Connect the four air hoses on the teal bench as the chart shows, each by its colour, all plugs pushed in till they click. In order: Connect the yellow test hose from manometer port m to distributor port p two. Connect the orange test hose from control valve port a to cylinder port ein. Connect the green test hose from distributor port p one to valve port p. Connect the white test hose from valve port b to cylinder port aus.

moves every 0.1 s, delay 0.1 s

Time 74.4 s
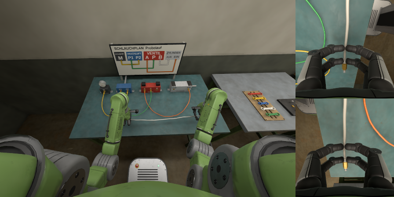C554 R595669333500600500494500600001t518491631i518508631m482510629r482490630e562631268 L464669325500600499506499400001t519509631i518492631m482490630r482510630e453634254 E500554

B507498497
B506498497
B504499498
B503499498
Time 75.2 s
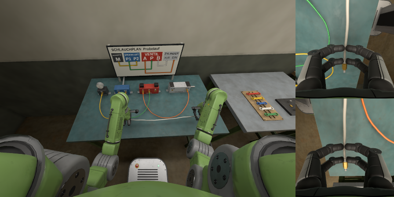C554 R595669333500600500494500600001t518491631i518508631m482510629r482490630e562631268 L464669325500600500506499400001t519509631i518492631m482490630r482510630e453634254 E500554

B505499497
B506498496
B507498496
B508497496
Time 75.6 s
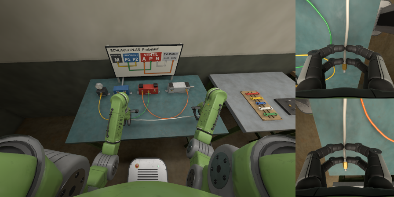C554 R595669334500600500494500600001t518491631i518508631m482510629r482490630e562631268 L464669325500600499506499400001t519509631i518492631m482490630r482510630e453635254 E500554

B509497496
B510497495
B510498495
B509497495
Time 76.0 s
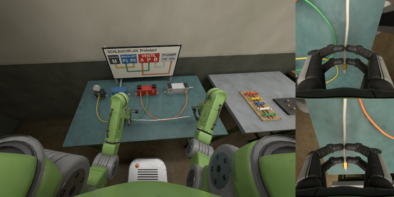C554 R595669334500600500494500600001t518491631i518508631m482510629r482490630e562631268 L464669325500600500506500400001t519509631i518492631m482490630r482510630e453635254 E500554

B509497495
B509497495
B508498496
B507498496
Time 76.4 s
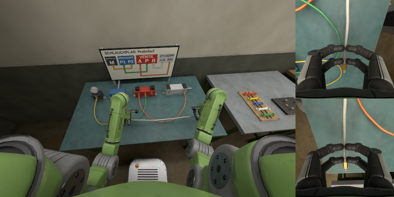C554 R595669333500600500494500600001t518491631i518508631m482510629r482490630e562631268 L464669325500600499506499400001t519509631i518492631m482490630r482510630e453634254 E500554

B506498497
B504499498
B503499499
hold
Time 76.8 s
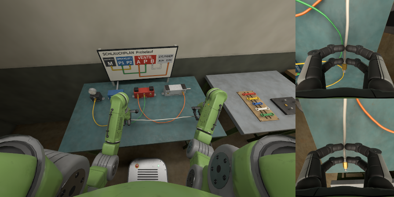C554 R595670333500600500494500600001t518491631i518508631m482510629r482490630e562631268 L464669325500600499506499400001t519509631i518492631m482490630r482510630e453634254 E500554

B501500499
B502500498
B504499498
B506498497
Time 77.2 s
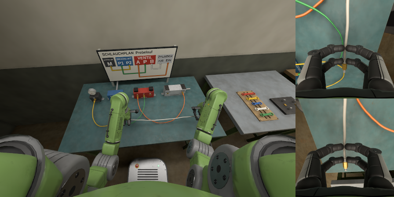C554 R595669334500600500494500600001t518491631i518508631m482510629r482490630e562631268 L464669325500600500506500400001t519509631i518492631m482490630r482510630e453635254 E500554

B507497496
B508497496
B509497496
B510497495
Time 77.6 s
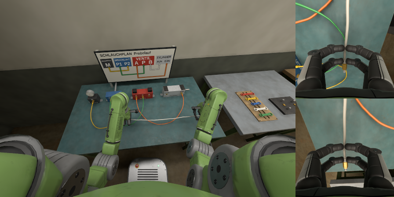C554 R595670334500600500494500600001t518491631i518508631m482510629r482490630e562631268 L464669325500600499506499400001t519509631i518492631m482490630r482510630e453634254 E500554

B509497495
B508498495
B508498496
B507498497
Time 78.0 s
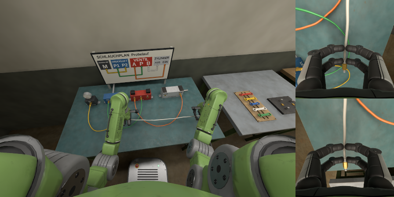C554 R595669334500600500494500600001t518491631i518508631m482510629r482490630e562631268 L464669325500600500506500400001t519509631i518492631m482490630r482510630e453634254 E500554

B505498497
hold
hold
hold
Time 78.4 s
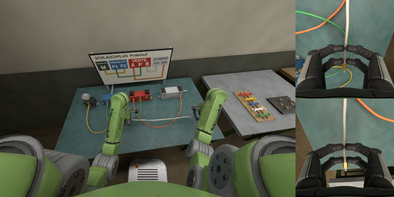C554 R595670333500600500494500600001t518491631i518508631m482510629r482490630e562631267 L464669325500600499506499400001t519509631i518492631m482490630r482510630e453634254 E500554

hold
hold
hold
hold
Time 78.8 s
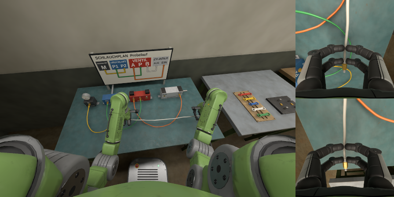C554 R595669334500600500494500600001t518491631i518508631m482510629r482490630e562631269 L464669325500600500506500400001t519509631i518492631m482490630r482510630e453635255 E500554

hold
hold
R497498504503498499500 L500499503504502500500
R493498511506496497500e499502500 L501499508509504499500e499510495
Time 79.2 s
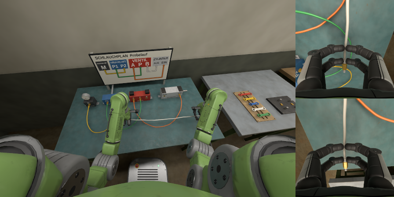C554 R594669335500600501492499600001t518491631i518508631m482510629r482490630e562632268 L464669326500600502505502400001t519509631i518492631m482490630r482510630e453636254 E500554

R490499517508495496500 L502499513514505498500
R488499520510493495500 L503500515516506498500
R487498521511491495500 L505499517517508499500
R486498521510490495500 L506498517517509500500
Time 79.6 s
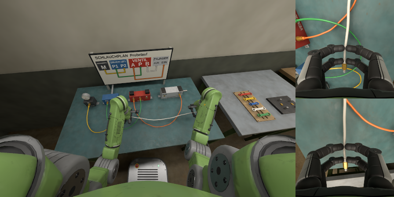C554 R590669344506599515481486597001t518491631i518508631m482510629r482490630e559634267 L466669334503597524496524403001t519509631i518492631m482490630r482510630e453641250 E500554

R486498520510489495500 L507498516516509500500
R485498519509488495500 L508498515515510501500
R483497518508486495500 L510498515514512502500
R481497517508485495500 L511498515514513503500
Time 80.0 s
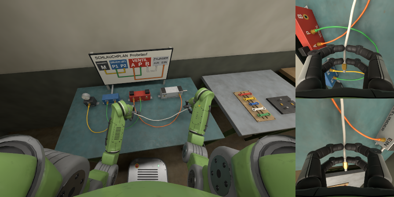C554 R583668353510595529462476590001t518491631i518508631m482510629r482490630e557637266 L470668342507590544480544413001t519509631i518492631m482490630r482510630e452643245 E500554

R480498516506484495500 L511499515512513504500
R480499515504483495500 L512500515509514505500
R480499514503483495500 L514499514507514506500
R480500513502483495500 L514500513505514507500
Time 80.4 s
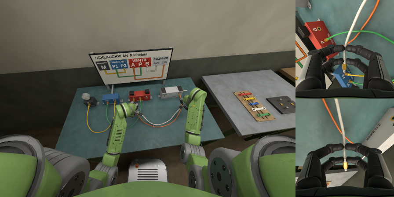C554 R575668361509592538439475575001t518491631i518508631m482510629r482490630e555637266 L476668349511583554460554426001t519509631i518492631m482490630r482510630e452644245 E500554

R480499511500483495500 L514499512502515508500
R481499509498483495500 L515499510500515508500
R481500507496482496500 L515500509498514508500
R481501506496483496500 L515501508496514508500
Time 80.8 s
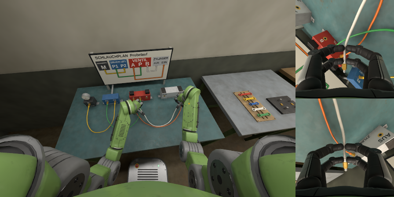C554 R567668365506592538422481560001t518491631i518508631m482510629r482490630e554637269 L481668354512584553441549436001t519509631i518492631m482490630r482510630e453644250 E500554

R482502505495483497500 L514501508494514508500
R483503504494483497500 L514502507493514508500
R483504503493484497500 L515504506492514508500
R483506502493484497500 L514506506491514508500
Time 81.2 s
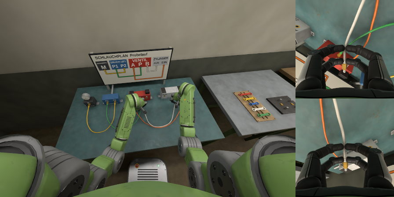C554 R558670367502596529407491536001t518491631i518508631m482510629r482490630e553634275 L489670357511591540421533449000t519509631i518492631m482490630r482510630e458641264 E500554

R483506501493484498500 L514506505491514508500
R484507500493485498500 L514507504491514507500
R485508500493485498500 L513508503490513507500
R485508500492485498500 L513508503490513507500
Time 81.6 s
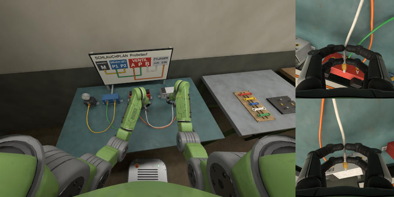C554 R552673368500598520401496516001t518491631i518508631m482510629r482490630e551632279 L494673359508596526410518461000t519509631i518492631m482490630r482510630e462637272 E500554

R485509499492485498500 L514509503490514506500
R485510499493485499500 L513510504490513506500
R486513502494487499500 L511513506491512505500
R487515505495489499500 L509515507493510504500
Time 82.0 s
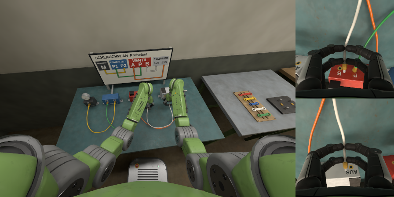C554 R546678368499600508400500494001t518491631i518508631m482510629r482490630e549629285 L500678361502599510402504479000t519509631i518492631m482490630r482510630e468631283 E500554

R492516508497494500500 L504516509496506502500
R496514509499498500500 L500514510
R498508505 L499508506500500500500
hold
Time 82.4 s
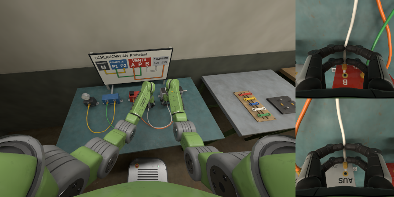C554 R543685371499600504401500486001t518491631i518508631m482510629r482490630e548627291 L501685365500600504401500486000t519509631i518492631m482490630r482510630e471627290 E500554

hold
hold
hold
hold
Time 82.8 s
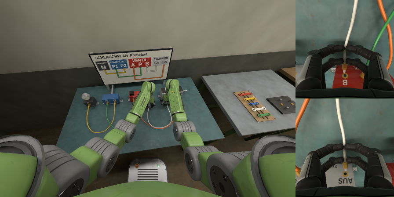C554 R543685371499600504401500486001t518491631i518508631m482510629r482490630e548627291 L501685365500600504401500486000t519509631i518492631m482490630r482510630e472627291 E500554

L499500500
hold
L499499499
hold
hold
